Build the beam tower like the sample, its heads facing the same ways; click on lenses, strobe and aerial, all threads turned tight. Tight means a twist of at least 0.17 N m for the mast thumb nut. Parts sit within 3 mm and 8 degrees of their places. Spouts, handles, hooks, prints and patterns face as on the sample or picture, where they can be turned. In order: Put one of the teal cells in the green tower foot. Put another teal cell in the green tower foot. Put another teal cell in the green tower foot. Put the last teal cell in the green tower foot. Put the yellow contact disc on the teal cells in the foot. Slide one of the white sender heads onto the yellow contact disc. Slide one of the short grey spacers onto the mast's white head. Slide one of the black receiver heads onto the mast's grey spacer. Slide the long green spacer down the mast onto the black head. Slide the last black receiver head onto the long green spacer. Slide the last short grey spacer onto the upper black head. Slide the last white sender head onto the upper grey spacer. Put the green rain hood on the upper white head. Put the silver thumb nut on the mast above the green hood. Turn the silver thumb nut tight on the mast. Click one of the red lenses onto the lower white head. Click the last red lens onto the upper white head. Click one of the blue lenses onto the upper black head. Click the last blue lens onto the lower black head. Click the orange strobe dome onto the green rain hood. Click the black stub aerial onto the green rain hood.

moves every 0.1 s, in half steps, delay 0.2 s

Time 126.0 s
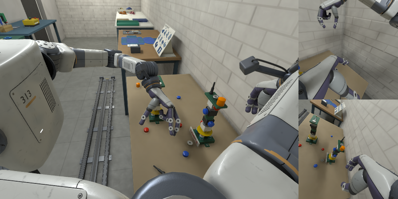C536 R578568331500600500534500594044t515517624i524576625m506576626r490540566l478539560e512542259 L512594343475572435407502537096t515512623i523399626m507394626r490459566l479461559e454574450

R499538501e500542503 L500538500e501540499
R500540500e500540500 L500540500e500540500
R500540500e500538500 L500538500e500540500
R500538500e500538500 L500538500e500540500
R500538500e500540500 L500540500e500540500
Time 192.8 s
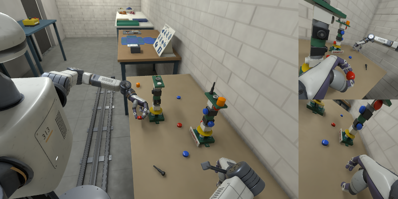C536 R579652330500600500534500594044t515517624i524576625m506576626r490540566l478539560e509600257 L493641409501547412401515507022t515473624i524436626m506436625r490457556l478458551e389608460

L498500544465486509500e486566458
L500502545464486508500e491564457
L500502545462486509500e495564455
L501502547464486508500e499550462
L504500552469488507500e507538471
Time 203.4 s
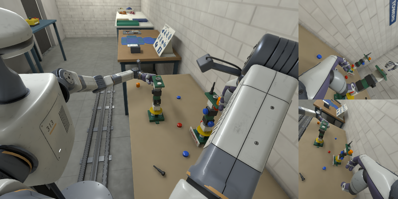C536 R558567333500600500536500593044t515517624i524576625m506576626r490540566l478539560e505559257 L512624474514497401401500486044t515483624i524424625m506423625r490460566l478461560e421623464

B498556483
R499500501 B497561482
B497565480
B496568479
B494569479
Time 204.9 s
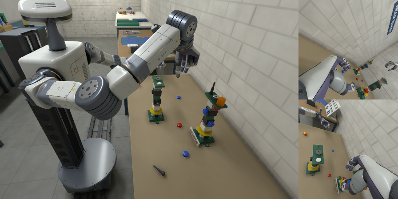C536 R537567400500600500555500583044t515517624i524576625m506576626r490540566l478539560e470559336 L523624548493497400400500507044t515483624i524424625m506423625r490460566l478461560e432623556

B494528491
B495521493
B496513496
B498506499
hold
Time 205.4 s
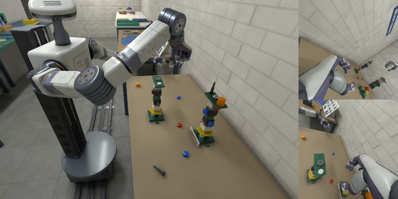C536 R533567412500600500559500581044t515517624i524576625m506576626r490540566l478539560e463559351 L525624560489497401401500511044t515483624i524424625m506423625r490460566l478461560e434623572

hold
hold
hold
hold
R505518494 L508504485510500498500
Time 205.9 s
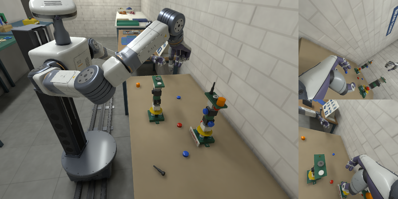C536 R533567413500600500559500581044t515517624i524576625m506576626r490540566l478539560e462559353 L524624561489497401401500511044t515483624i524424625m506423625r490460566l478461560e434623573

R511540485 L517508467520500499500
R518566474 L526510450530500497500
R522584469 L528510445534500495500
R525596466 L531512439537500495500
R528602466e490550478 L531514439538498497500
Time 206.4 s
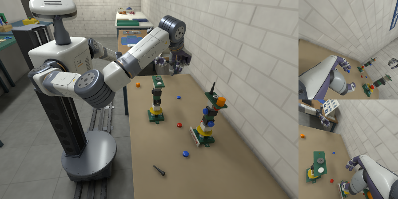C536 R535574410500600500559500581044t515517624i524576625m506576626r490540566l478539560e462563351 L527625556489509401401500511044t515483624i524424625m506423625r490460566l478461560e434623574

R528606472e495546485 L529512438538498497500
R527610482 L529512438537500495500
R527612494 L531512436537500495500
R526612504 L533516436538498497500
R525608517 L532514437538498497500
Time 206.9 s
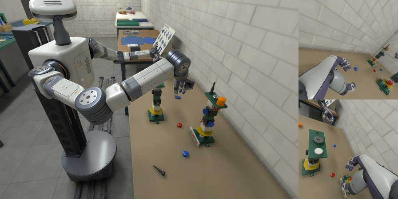C536 R542601403500600500559500581044t515517624i524576625m506576626r490540566l478539560e461576346 L535630540490542410401500511044t515483624i524424625m506423625r490460566l478461560e436620574

R524606527e511546523 L529514438537500495500
R523606534e516540530 L529514435537500495500
R522604538 L530514433538500497500
R520598537 L532514435538500497500
R517590532 L530516433538500497500
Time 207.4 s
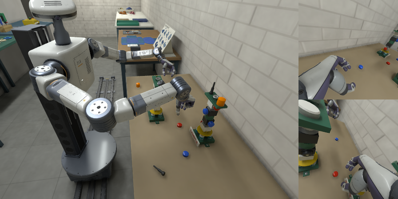C536 R548629408499600500559501581044t515517624i524576625m506576626r490540566l478539560e464589351 L543635524492569429401500511044t515483624i524424625m506423625r490460566l478461560e443617572

R511572521 L529518435537498495500
R505552510 L530518433537498495500
R501526501 L529516435538500497500
L530516433539500495500
R499500499 L529518435539500495500
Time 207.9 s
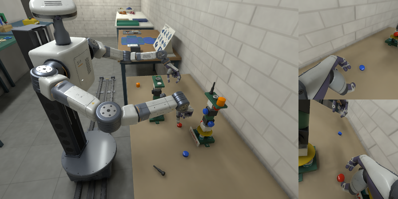C536 R552650414499600500559500581044t515517624i524576625m506576626r490540566l478539560e466599360 L551640508495589455401499510044t515483624i524424625m506423625r490460566l478461560e455616564

L530520433537500495500e553488438
L531520436537500495500
L527524441534500495500
L516530461524500497500
L508532483514500499500
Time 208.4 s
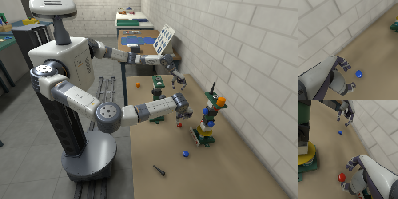C536 R552651414500600500559500581044t515517624i524576625m506576626r490540566l478539560e466600359 L559645492498599488401500510044t515483624i524424625m506423625r490460566l478461560e469613548

L503524497
L500510500501500499500
hold
hold
hold
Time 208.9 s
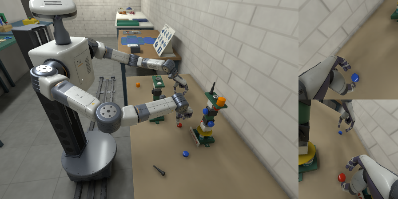C536 R552651414500600500559500581044t515517624i524576625m506576626r490540566l478539560e466600359 L561651487500600500401500510044t515483624i524424625m506423625r490460566l478461560e473614541

hold
R503512500500498500500
R504524498
R503534500
R500536500t500505500i500496500m500494499
R499532501
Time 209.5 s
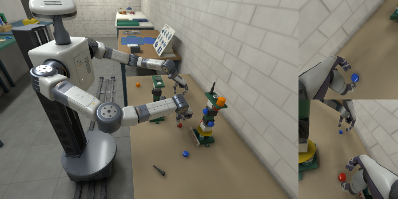C536 R552653414500600500558500581044t515517624i524576625m506576626r490540566l478539560e466601361 L561651487500600500401500510044t515483624i524424625m506423625r490460566l478461560e472614541

R500524500i500496500m500495500
Rt500504500i500496500m500496500
Ri500496500m500496500
R500502500t500503500i500496500m500495500
Rt500504500i500496500m500496500
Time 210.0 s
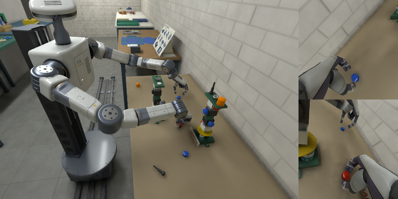C536 R552660414500600500558500581034t515522624i524572625m506570625r490540566l478539560e466604362 L561651487500600500401500510044t515483624i524424625m506423625r490460566l478461560e473614541

Ri500496500m500496500
Rt500504500i500496500m500495500
Rt500499500i500496500m500501500
R500500500i500496500m500501500
R500484500503502500500t500506499i500499500m500497499
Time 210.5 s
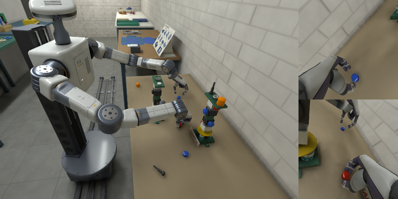C536 R552660414500600500558500581026t515524625i524565625m506564626r490540566l478539560e466604362 L561651487500600500401500510044t515483624i524424625m506423625r490460566l478461560e472614541

R500466497507504504500t501515497i499496499m500493498r500500497l501501498
R496454496516506509500t501519496i499495498m500492497
R488454495526510516500t501516496i499493498r500500497l501501497e498488482
R483456492531514520500i499492498m499491497r500500497e490494475
R481458491531514520500r500500497l500500498
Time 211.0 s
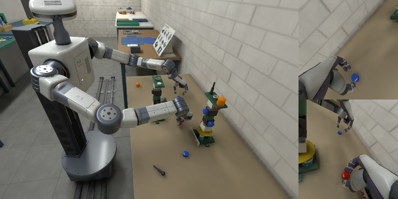C536 R551653414496600508561496579023t515526624i524565625m506564625r490540564l479540558e465603361 L561651487500600500401500510044t515483624i524424625m506423625r490460566l478461560e472614541

R478460491531514520500r500500497l500500498
R477460490531514520500
R475460491531514520500t501516496r500501497l500501498
R475462491531514520500
R475462491531514520500t501517496r500501497l500501498
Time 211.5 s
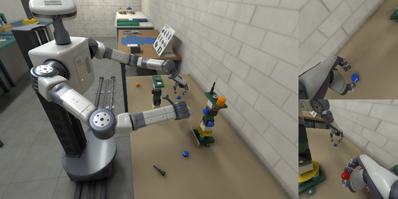C536 R545642413482591536572487569023t515526624i524564626m506563625r490540560l479540555e462603354 L561651487500600500401500510044t515483624i524424625m506423625r490460566l478461560e472614541

R477462493531512520500t501517495i499492497l500501498
R474462493531512520500t501518495r500501498
R475464491529514521500i498491497m500491496l500501498
R475464491529514521500t502518495r500501499l500500499
R475464491531514520500e470510470
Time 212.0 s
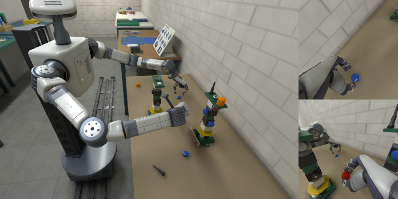C536 R538631412473574562582484555022t515526624i524564625m506563625r490542557l478542552e455607346 L561651487500600500401500510044t515483624i524424625m506423625r490460566l478461560e472614541

R474464493531514520500t502519494
R473464494531512520500m500490496
R473464494531512520500t501520494
R473464494531514520500
R473464494531514520500
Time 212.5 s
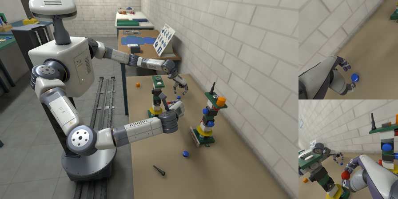C536 R532621411471549582590486540022t515526624i523564625m506563625r490542556l478542551e447610339 L561651487500600500401500510044t515483624i524424625m506423625r490460566l478461560e472614541

R473464494531514520500
R471464496531514520500
R471464496531514520500
R473466500532512518500
R473468506529512518500
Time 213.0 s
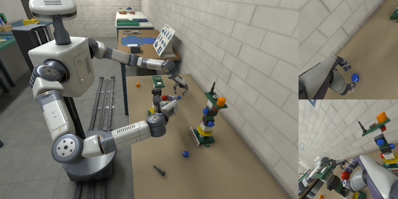C536 R525610410477520595597494525022t515526624i523564625m506563625r490542556l478542551e437614332 L561651487500600500401500510044t515483624i524424625m506423625r490460566l478461560e472614541

R480480519521508513500
R487492529512506508500e490518505
R496500523506502503500
R499500510
hold
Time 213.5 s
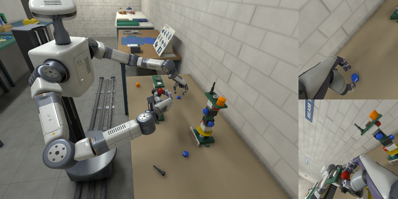C536 R520604414484499599599501516022t515526624i523564625m506563625r490542556l478542551e429618330 L561651487500600500401500510044t515483624i524424625m506423625r490460566l478461560e472614541

hold
hold
R496500507500502500500
R492500515500504500500
R493502523
R494500527
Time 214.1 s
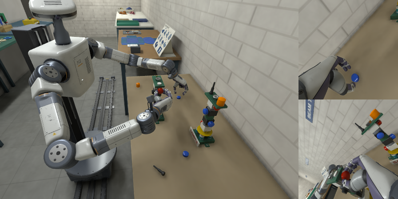C536 R520604415484499599599501516022t515526624i523564625m506563625r490542556l478542551e429619330 L561651487500600500401500510044t515483624i524424625m506423625r490460566l478461560e472614541

R496500529
R497500521
R497500516
R498500511
R498500511
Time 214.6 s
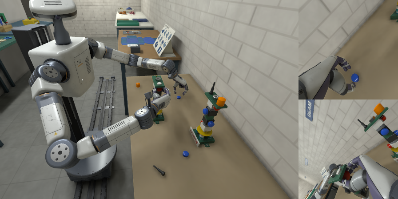C536 R518604421485499599599501515022t515526624i523564625m506563625r490542556l478542551e430619331 L561651487500600500401500510044t515483624i524424625m506423625r490460566l478461560e472614541

R499500510
hold
R499500504t501521494i499489497m500489496
hold
hold
